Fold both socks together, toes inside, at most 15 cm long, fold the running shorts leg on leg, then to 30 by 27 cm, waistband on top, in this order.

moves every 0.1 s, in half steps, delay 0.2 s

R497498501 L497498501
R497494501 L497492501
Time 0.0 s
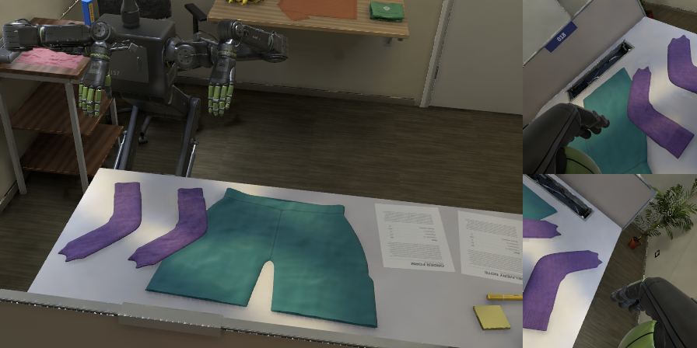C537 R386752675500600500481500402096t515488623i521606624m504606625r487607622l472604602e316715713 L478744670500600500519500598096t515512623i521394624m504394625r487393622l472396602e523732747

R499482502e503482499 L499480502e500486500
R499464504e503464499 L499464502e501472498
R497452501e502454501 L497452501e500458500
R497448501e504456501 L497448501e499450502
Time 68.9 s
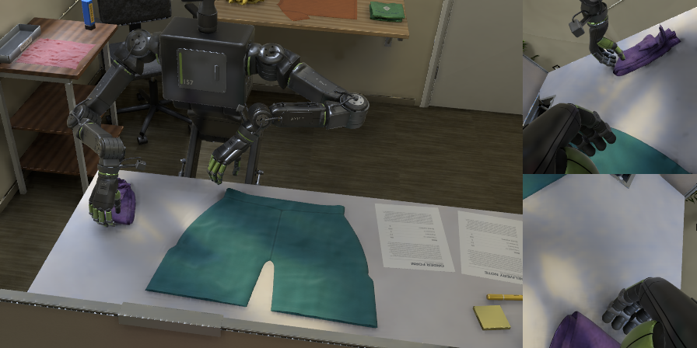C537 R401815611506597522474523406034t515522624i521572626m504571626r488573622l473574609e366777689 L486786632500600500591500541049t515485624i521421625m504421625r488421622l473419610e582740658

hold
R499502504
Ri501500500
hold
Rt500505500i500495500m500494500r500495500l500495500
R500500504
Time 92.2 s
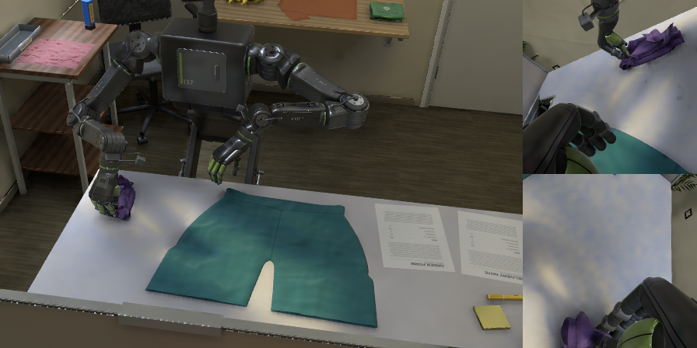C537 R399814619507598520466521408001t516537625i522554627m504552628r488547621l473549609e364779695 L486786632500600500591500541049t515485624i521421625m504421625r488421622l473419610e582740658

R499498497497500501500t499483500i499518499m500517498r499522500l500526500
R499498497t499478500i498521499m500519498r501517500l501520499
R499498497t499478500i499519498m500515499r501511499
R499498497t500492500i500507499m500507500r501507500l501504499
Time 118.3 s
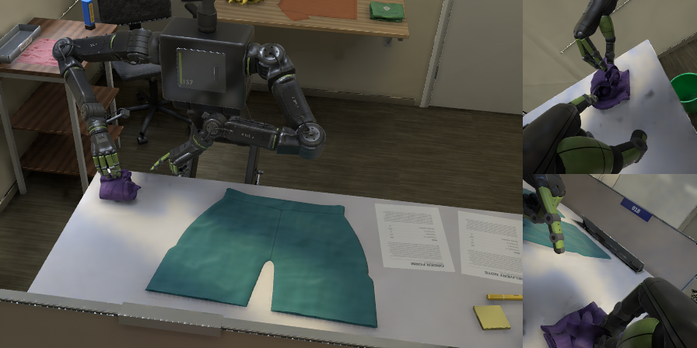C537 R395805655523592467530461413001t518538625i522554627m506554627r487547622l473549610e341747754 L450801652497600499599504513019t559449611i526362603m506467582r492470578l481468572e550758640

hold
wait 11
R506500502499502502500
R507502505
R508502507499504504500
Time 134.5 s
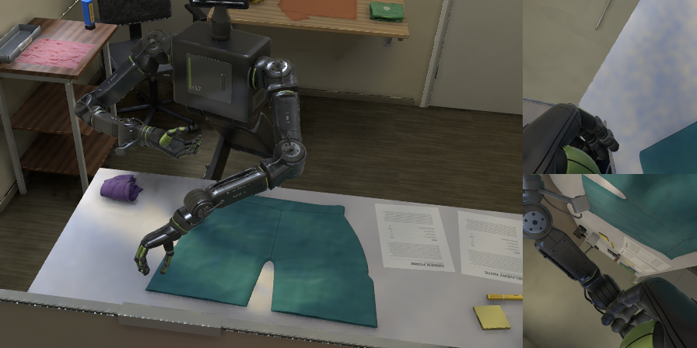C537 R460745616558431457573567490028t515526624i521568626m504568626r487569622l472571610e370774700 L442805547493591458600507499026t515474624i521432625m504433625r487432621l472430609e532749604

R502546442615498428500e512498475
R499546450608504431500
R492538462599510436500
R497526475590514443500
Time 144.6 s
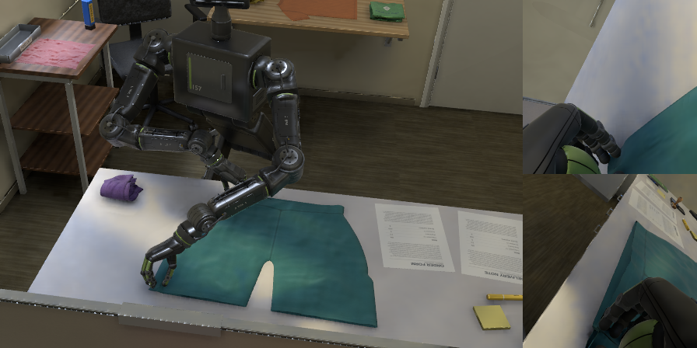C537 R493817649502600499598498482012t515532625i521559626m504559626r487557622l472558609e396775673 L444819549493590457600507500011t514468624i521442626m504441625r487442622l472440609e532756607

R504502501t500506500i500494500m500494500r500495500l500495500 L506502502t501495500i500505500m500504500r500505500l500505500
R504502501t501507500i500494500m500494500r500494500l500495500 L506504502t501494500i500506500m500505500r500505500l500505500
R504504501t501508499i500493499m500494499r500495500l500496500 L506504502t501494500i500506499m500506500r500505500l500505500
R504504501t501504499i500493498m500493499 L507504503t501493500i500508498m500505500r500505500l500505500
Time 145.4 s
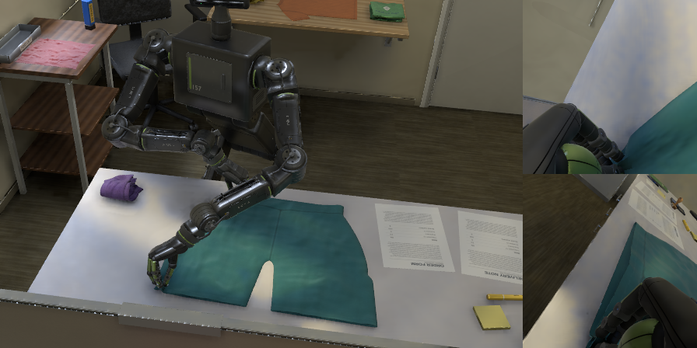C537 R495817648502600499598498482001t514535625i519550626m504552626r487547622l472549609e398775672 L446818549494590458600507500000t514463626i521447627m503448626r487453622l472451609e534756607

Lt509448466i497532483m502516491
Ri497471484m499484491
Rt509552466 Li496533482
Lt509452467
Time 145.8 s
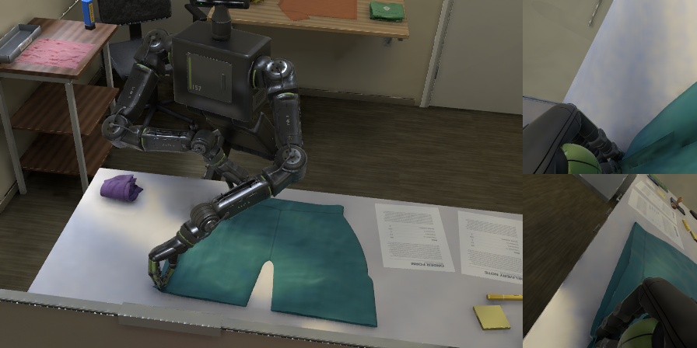C537 R495817648502600499598498482000t514536625i521551626m505552626r487547622l472549609e398775672 L446818549494590458600507500000t514458624i522446627m504455623r487453622l472451609e534756607

Rt509553466
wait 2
R500500504m501483491 L501500503
R500496504i496470483 L503492503
R501490503 L503482503500500500500t509454468
R501484503501500498500 L503474503
R503480503 L503470503
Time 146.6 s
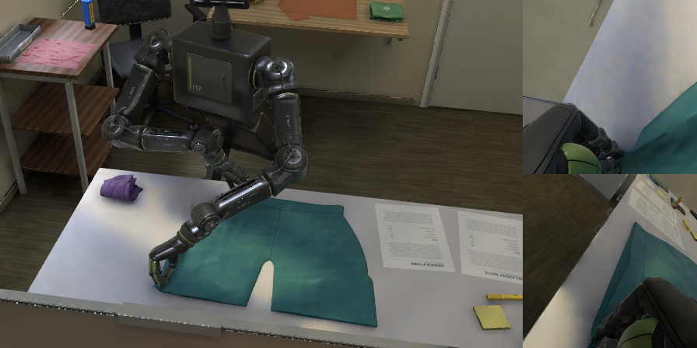C537 R495816648501600499598499482000t514537625i521551626m504551626r487547622l472549609e398775672 L447817549494591458600507500000t514455624i523445627m504455623r487453622l472451609e535755606

R503480503 L506468502
R503480503 L506466502e513480494
R503480503 L507468503
R504480501502500501500 L510470502
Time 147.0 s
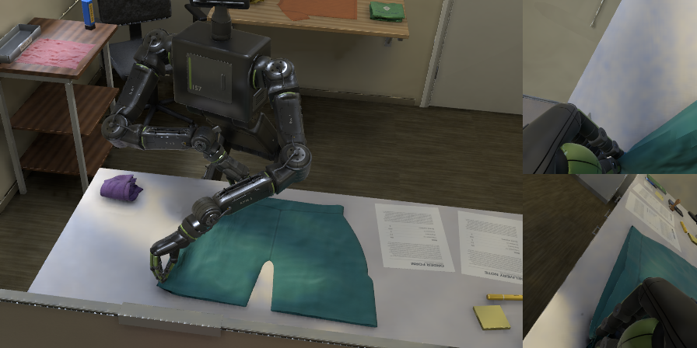C537 R495813648502600499598498482000t514537625i521551626m504551626r487547622l472549609e398773670 L448812549494590458600507500000t514455624i523445627m504455623r487453622l472451609e538752606

R504480500504500500500 L510470502
R504482500504500500500 L510472502
R504484500504500500500 L513476501
R504486500505500498500 L510480502
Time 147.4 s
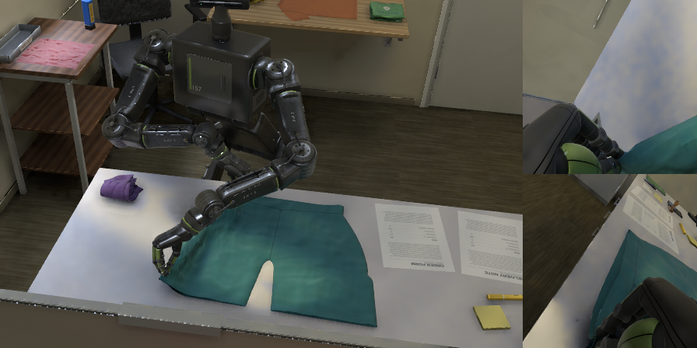C537 R496809648502600502598498482000t514537625i521551626m504551626r487547622l472549609e400772668 L450805549494590458600507500000t514455624i523445627m504455623r487453622l472451609e541749605

R504488501 L508484501
L504490501
hold
hold
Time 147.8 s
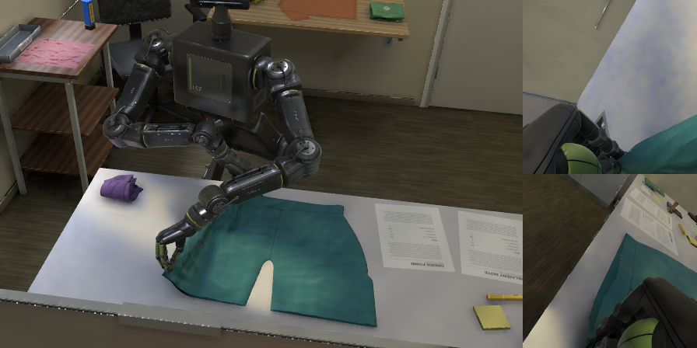C537 R497807648503600504598498482000t514537625i521551626m504551626r487547622l472549609e400771667 L452802549494590458600507500000t514455624i523445627m504455623r487453622l472451609e543748605

hold
hold
R499498502 L499498504
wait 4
R501494503502500501500 L502490501
R501492503 L506480500
R502490501502500501500 L511474500
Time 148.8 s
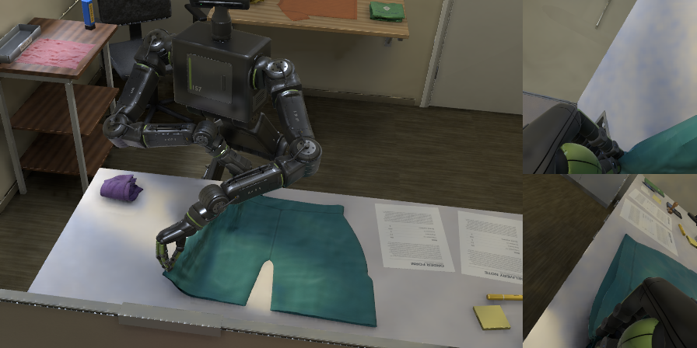C537 R497807648503600504598498482000t514537625i521551626m504551626r487547622l472549609e401771667 L452802549494590458600507500000t514455624i523445627m504455623r487453622l472451609e543747605

R504490501504500500500 L513470501
R504488501 L515466500
R504486501504500501500 L517466500
R506486502504500501500 L520464499
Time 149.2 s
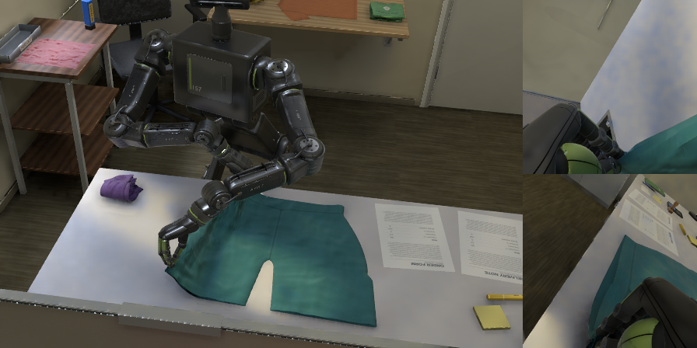C537 R498805648503600507598498482000t514537625i521551626m504551626r487547622l472549609e402770666 L455797548494590458600507500000t514455624i523445627m504455623r487453622l472451609e546745605

R506486500504500500500 L522462498
R506486500504500500500 L524460499
R506484500504500500500 L526462500
R506484500504500500500 L527464498
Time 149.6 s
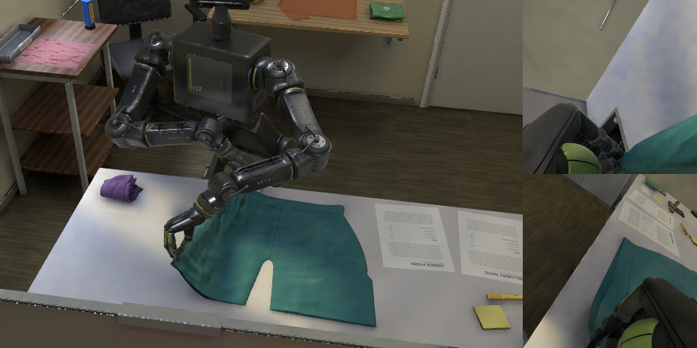C537 R500802647502599511598500482000t514537625i521551626m504551626r487547622l472549609e404769664 L460788547494590458600507500000t514455624i523445627m504455623r487453622l472451609e550742606

R506486500504500500500 L529462497e522480505
R506486500504500500500e507484488 L529462499e524480505
R508486501505500498500e504478484 L529466499e521486506
R509486499505500498500e506478485 L531468498e521488506
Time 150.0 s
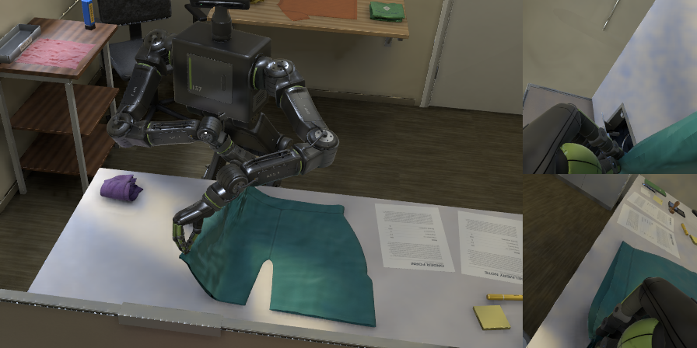C537 R501799647503599514598500482000t514537625i521551626m504551626r487547622l472549609e405766662 L466782546494590458600507500000t514455624i523445627m504455623r487453622l472451609e555738607

R508488501504500500500e507480488 L531468498
R508488501e505480487 L529472497
R506490500503500499500e505480487 L527474498499500502500
R506490500504500500500e504482489 L527476498
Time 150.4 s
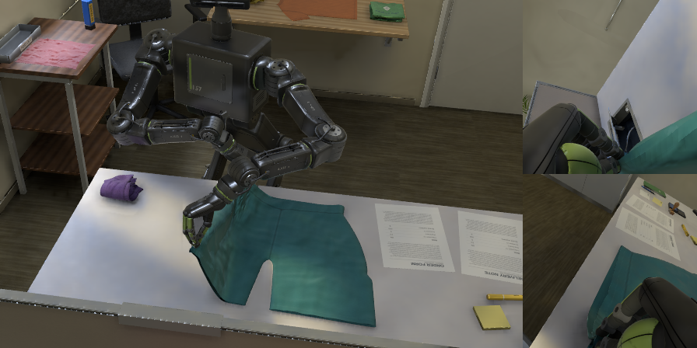C537 R503797647503598517598500482000t514537625i521551626m504551626r487547622l472549609e406762659 L473775545494590458600507500000t514455624i523445627m504455623r487453622l472451609e560735608

R506490500503500499500e506482490 L524478499500500500500
R506492502503500499500e505488493 L520482499
R504494501503500499500 L515486500
R501496503 L508490501
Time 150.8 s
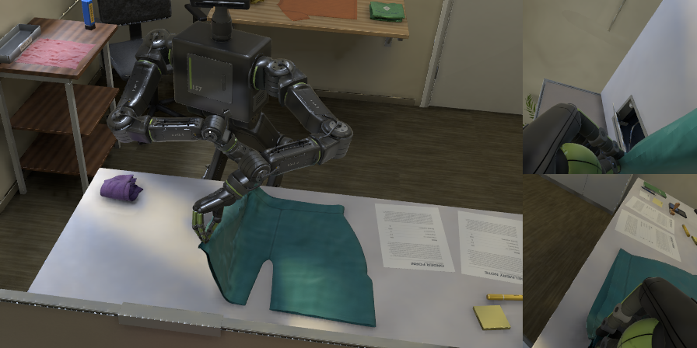C537 R505795646504598520598500482000t514537625i521551626m504551626r487547622l472549609e407758657 L479770544493590458600507500000t514455624i523445627m504455623r487453622l472451609e563734610

hold
hold
hold
hold
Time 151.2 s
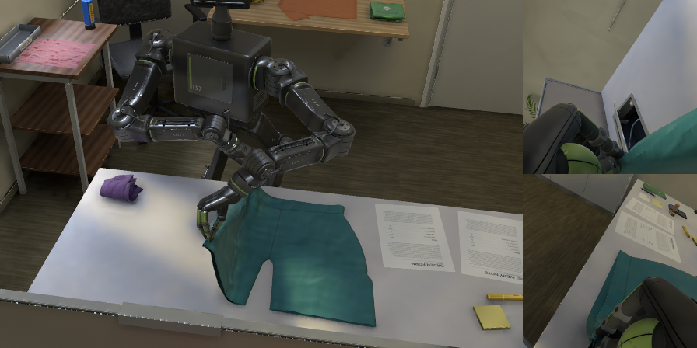C537 R505795646504598520598500482000t514537625i521551626m504551626r487547622l472549609e407758657 L480770544493590458600507500000t514455624i523445627m504455623r487453622l472451609e564733610

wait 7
B499504500
B496513500
B493524500
B491534501
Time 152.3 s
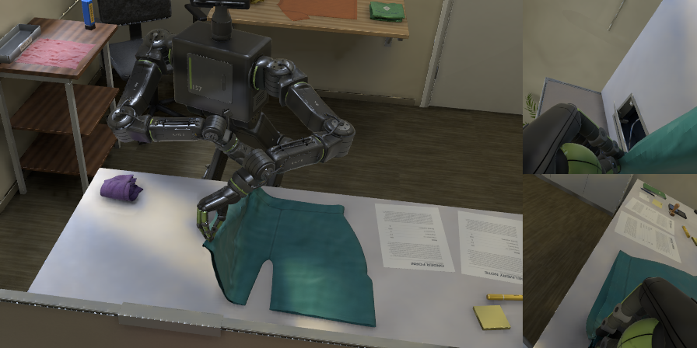C537 R506795646504598520598499482000t514537625i521551626m504551626r487547622l472549609e410758657 L481770544494590457600507500000t514455624i523445627m504455624r487453622l472451609e566733610

B489543501
B488549501
B487552500
B486553501
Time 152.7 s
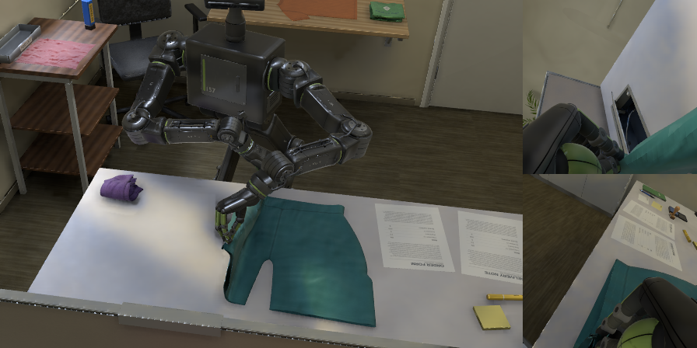C537 R523795643504598520598499482000t514537625i521550626m504551626r487547622l472549609e428758653 L498770541494590457600507500000t514455624i523445627m504455624r487453622l472451609e585733607

B486553501
B486551501
B487547500
B489540500
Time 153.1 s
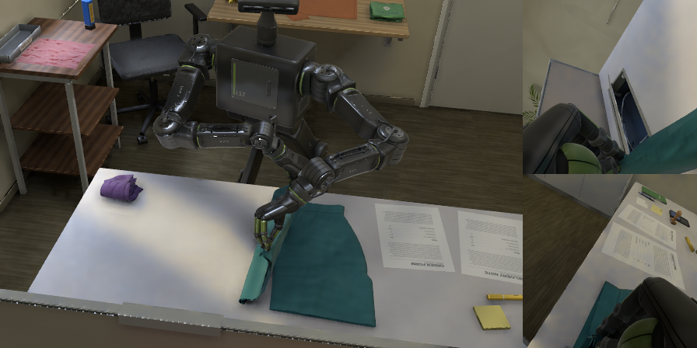C537 R547795638504598520598500482000t514537625i521550626m504551626r487547622l472549609e452758649 L523770536494590458600507500000t514455624i523445627m504455624r487453622l472451609e608733602

B492532501
B495523501
B497513500
hold
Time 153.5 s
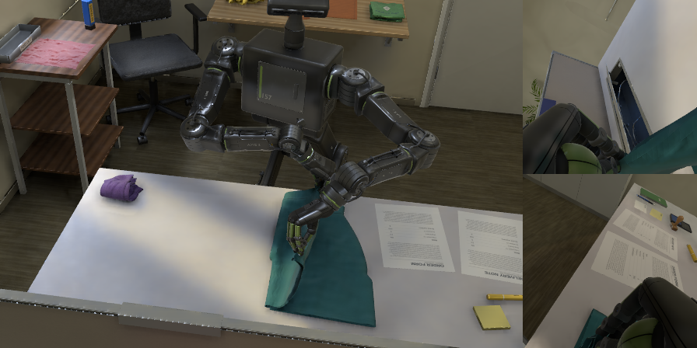C537 R564795635504598520598500482000t514537625i521550626m504551626r487547622l472549609e466758646 L540770533494590458600507500000t514455624i523445627m504455624r487453622l472451609e623733599

hold
hold
hold
hold
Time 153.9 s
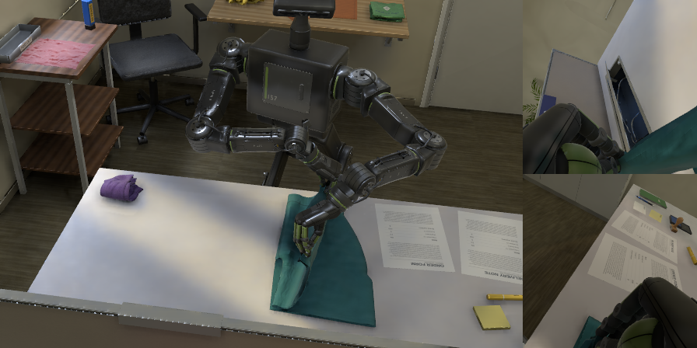C537 R565794635504598520598499482000t514537625i521550626m504551626r487547622l472549609e467758646 L541770533494590457600507500000t514455624i523445627m504455624r487453622l472451609e624733599

hold
hold
hold
hold
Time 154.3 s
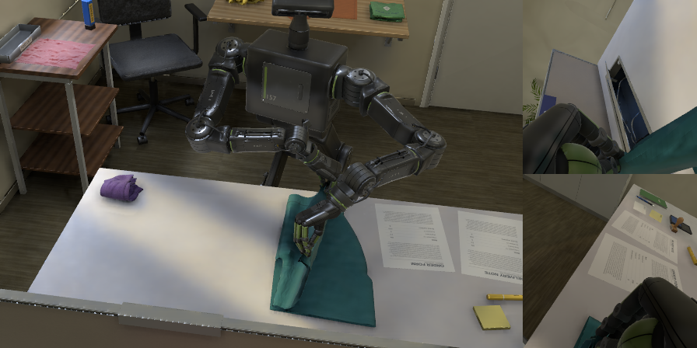C537 R566795635504598520598500482000t514537625i521550626m504551626r487547622l472549609e468758646 L542770533494590458600507500000t514455624i523445627m504455624r487453622l472451609e625733599

hold
hold
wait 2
R494492504 L496490505
R487484506 L491484505
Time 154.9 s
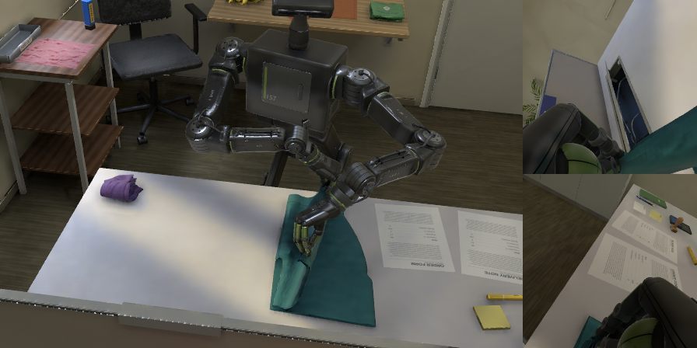C537 R566795635504598520598500482000t514537625i521550626m504551626r487547622l472549609e468758646 L542770533494590458600507500000t514455624i523445627m504455624r487453622l472451609e625733599

R483480506e483476495 L485478505
R478478506e478462491 L483474504
R475476507e476468495 L481472505
R473474508 L478474506
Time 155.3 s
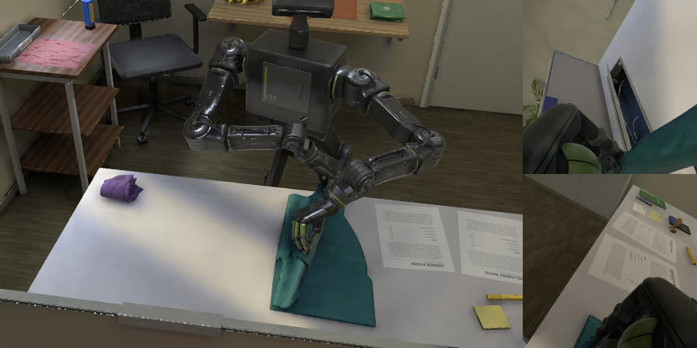C537 R563792636504598520598500482000t514537625i521550626m504551626r487547622l472549609e464753645 L540767533494590458600507500000t514455624i523445627m504455624r487453622l472451609e623732598

R471474508 L475472507
R467476508 L473472508500502500500
R464476509 L468474509
R461476510 L467474508
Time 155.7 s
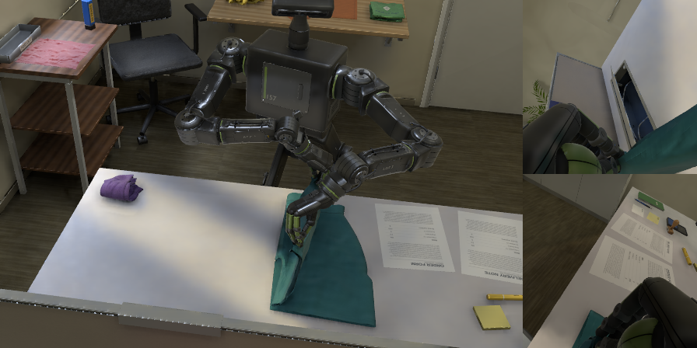C537 R556786637504598520598499482000t514537625i521550626m504551626r487547622l472549609e457750646 L534761534494590458600507500000t514455624i523445627m504455624r487453622l472451609e619730596

R459478510 L464476509
R458480509 L462478508
R457484511 L459482510
R459488510 L459486510
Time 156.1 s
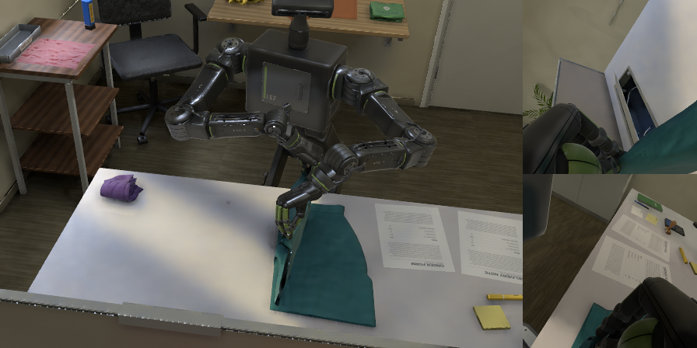C537 R547781639504598520598499482000t514537625i521550626m504551626r487547622l472549609e450748649 L526756535493590458600507499000t514455624i523445627m504455624r487453622l472451609e614728594

R459494510e474510522 L461492510
R461498510 L462498508
R464502509 L464502509
R467504508 L467504508
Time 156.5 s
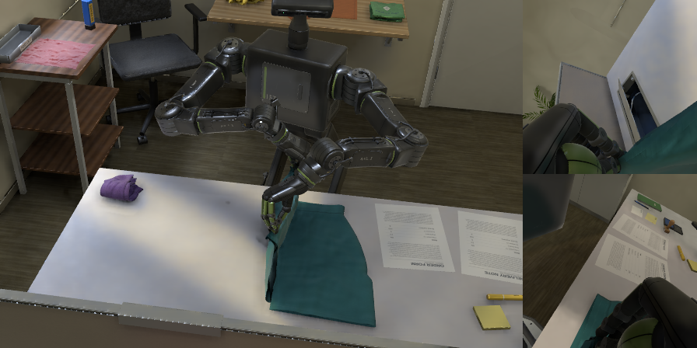C537 R539780640504598520598499482000t514537625i521550626m504551626r487547622l472549609e442749654 L518755537493590458600507499000t514455624i523445627m504455624r487453622l472451609e607728592

R468506509 L468506509
R471506508 L471508508e480498496
R476506505 L475506507
R483506506 L481504505
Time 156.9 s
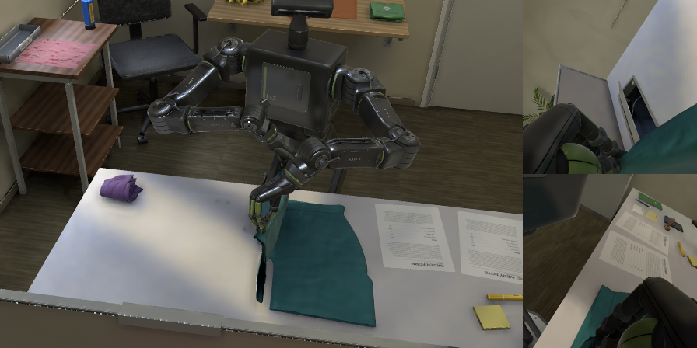C537 R532781641504598520598499482000t514537625i521550626m504551626r487547622l472549609e437750659 L511757538493590458600507499000t514455624i523445627m504455624r487453622l472451609e603728591

R490504504 L490504504
R497500503 L497498503
hold
hold
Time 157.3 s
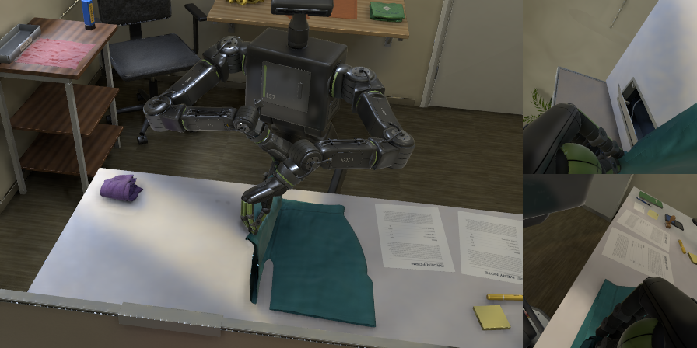C537 R529783642504598520598499482000t514537625i521550626m504551626r487547622l472549609e435750662 L508758539493590458600507499000t514455624i523445627m504455624r487453622l472451609e601728591

hold
hold
hold
hold
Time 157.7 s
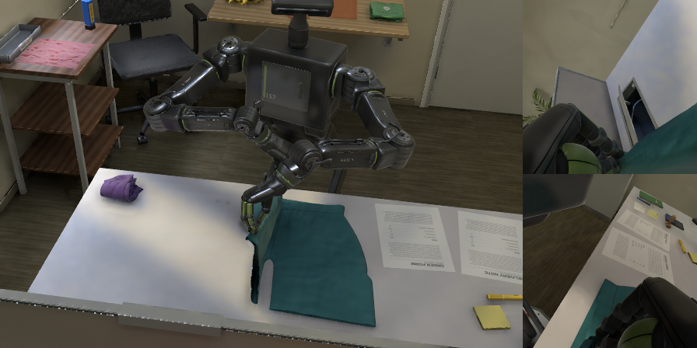C537 R529783642504598520598500482000t514537625i521550626m504551626r487547622l472549609e435750662 L508758539493590458600507499000t514455624i523445627m504455624r487453622l472451609e601728591

hold
hold
hold
hold
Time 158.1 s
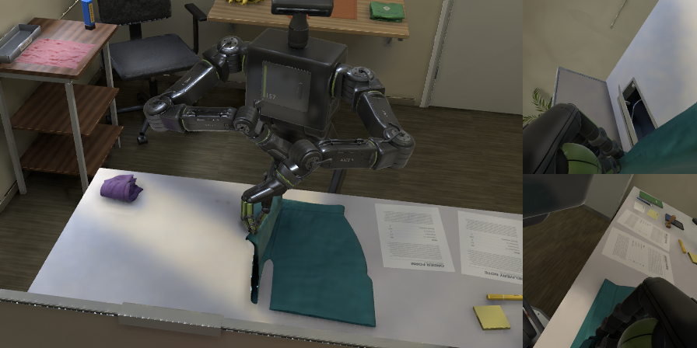C537 R529783642504598520598500482000t514537625i521550626m504551626r487547622l472549609e435750662 L508758539493590458600507499000t514455624i523445627m504455624r487453622l472451609e601728591

R503496503 L508496501
R508496501 L515494500
R511496500 L522492498
R513496501 L524492499
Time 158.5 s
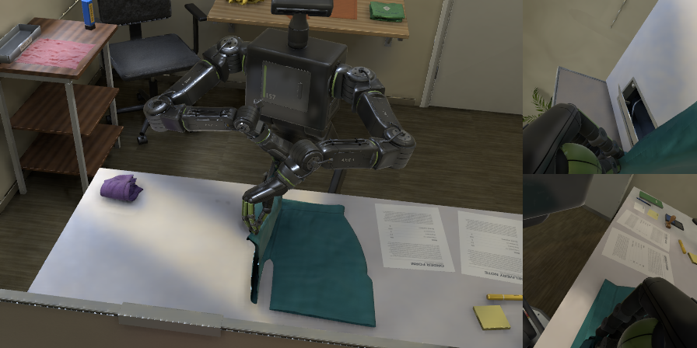C537 R530782642504598520598500482000t514537625i521550626m504551626r487547622l472549609e436750661 L510757538493590458600507499000t514455624i523445627m504455624r487453622l472451609e602728591

R514496502 L527492498
R515496500 L529494499
R517496500 L531496498
R520498499 L534496496
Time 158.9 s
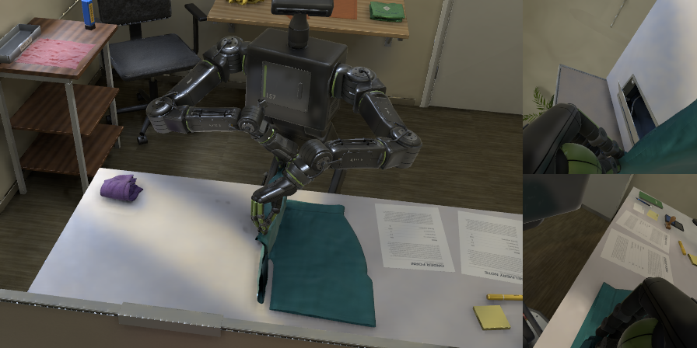C537 R533782641504598520598500482000t514537625i521550626m504551626r487547622l472549609e438750658 L516757537493590458600507499000t514455624i523445627m504455624r487453622l472451609e607728592

R520498499 L536496495
R520498499 L538496496
R524500499 L543500496
R527504498 L545506495
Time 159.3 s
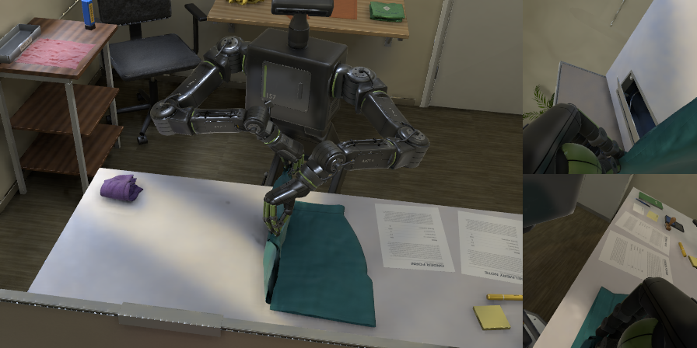C537 R538782640504598520598500482000t514537625i521550626m504551626r487547622l472549609e442750655 L524756536493590458600507499000t514455624i523445627m504455624r487453622l472451609e612729594

R527506498 L548512493
R527508498 L550516494
R529510499 L549518496e533504515
R529512499 L549522496e534504518
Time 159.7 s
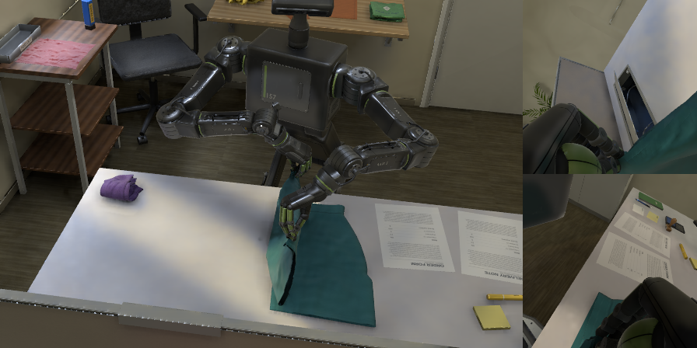C537 R545784639504598520598500482000t514537625i521550626m504551626r487547622l472549609e447751652 L536760534493590458600507499000t514455624i523445627m504455624r487453622l472451609e620730597

R529512499 L548522493
R529512499 L548522493
R527514498497500501500 L548526493
R527516498 L545528495
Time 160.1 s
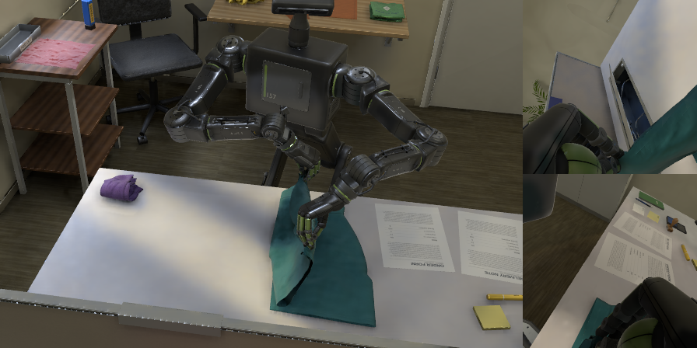C537 R551787638504598521598500482000t514537625i521550626m504551626r487547622l472549609e453753650 L546765532493590458600507499000t514455624i523445627m504455624r487453622l472451609e627732601

R526518500496500500500 L545530495499500502500
R526520500 L545532496
R524518499496500500500 L540536497499500502500
R522518500 L538536496
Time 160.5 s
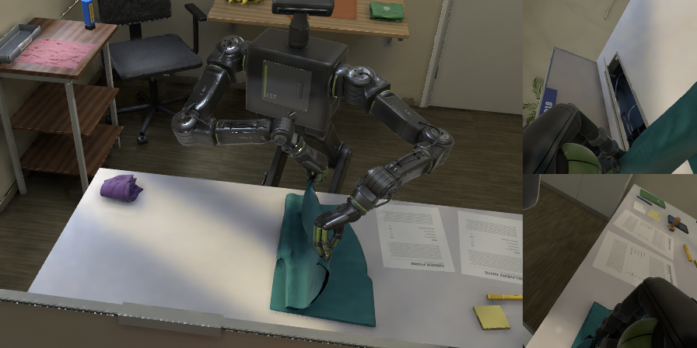C537 R557791637503598518598500483000t514537625i521550626m504551626r487547622l472549609e459755648 L556772531493590458600508499000t514455624i523445627m504455624r487453622l472451609e632734604

R522520500496500500500 L538538496501500503500
R520522499 L538540496
R519522501496500500500 L534542496499500502500
R516522502 L532542496499500502500
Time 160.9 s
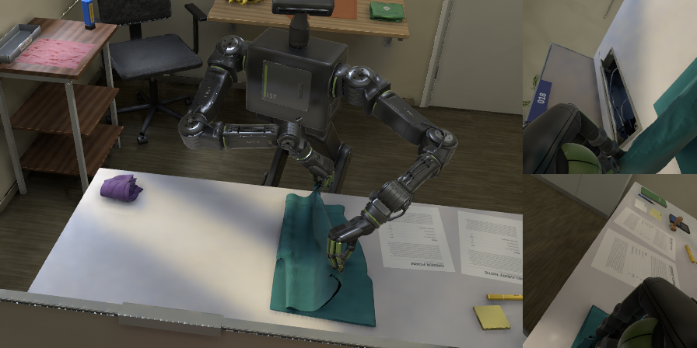C537 R561796636502599516598500483000t514537625i521550626m504551626r487547622l472549609e463757647 L565782529491590458600510500000t514455624i523445627m504455624r487453622l472451609e636737608

R514520502496500500500 L531542498499500502500
R513520501 L529540499499500504500e506510507
R512518503496502500500 L524538499
R510516502 L520536497499500502500
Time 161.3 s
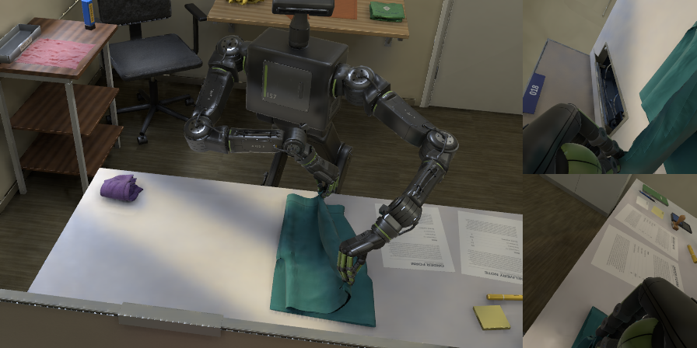C537 R565801636502599513599500483000t514537625i521550626m504551626r487547622l472549609e466759647 L572791528489590458599512500000t514455624i523445627m504455624r487453622l472451609e637740610

R508516501496500500500 L518532499500500504500
R506516500i496473484e510518506 L517532500
R507514503496500499500t510550467e511524509 L515530500499500502500
R506512502496500500500e511524511 L513526499499500502500
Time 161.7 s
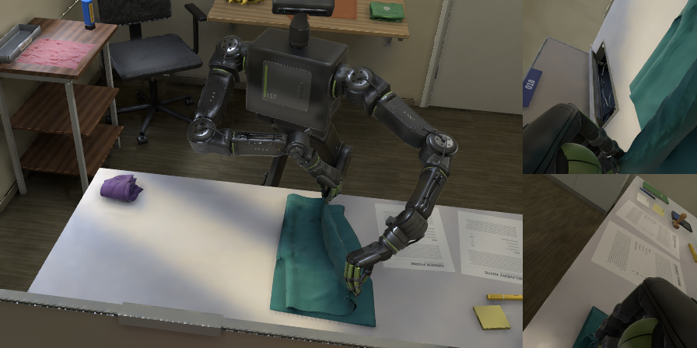C537 R567805635501599510598500482000t513539625i521548625m503551626r487547622l472549609e469762648 L576800527487590458599514500000t514454624i523445627m504455624r487453622l472451609e637743611

R504510501 L511522500499500504500
R504508501498500499500 L510522502
R503508503498500499500 L508520501499500502500
R501508503497500501500 L506516502501500503500
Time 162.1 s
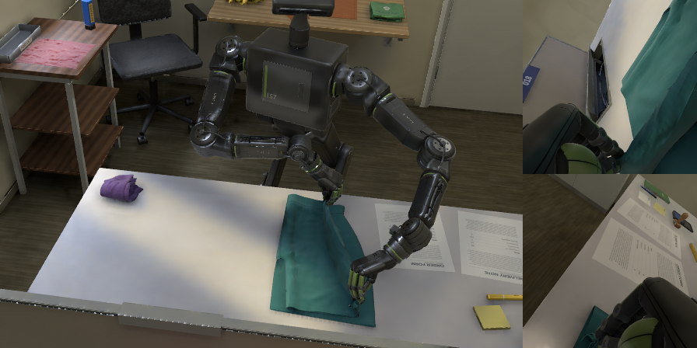C537 R568808635501600508598500483000t513539625i521548625m503551626r487547622l472549609e470765650 L579806527485589457599516500000t514454623i523445627m504454624r487453622l472451609e637747611

hold
hold
L499496502
hold
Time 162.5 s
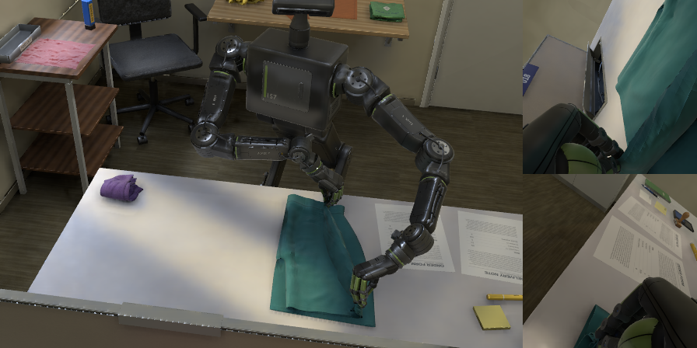C537 R569809635501600507598500483000t513539625i521548625m503551626r487547622l472549609e471766650 L580808527484589458598517500000t514454623i523445627m504454624r487453622l472451609e636748611

hold
R499492504 L495486502
R496486505501500498500 L492476503499500497500
R492484503503500499500 L490468504
R490482503 L485464505499500497500
R490480503503500499500 L483460504500500496500
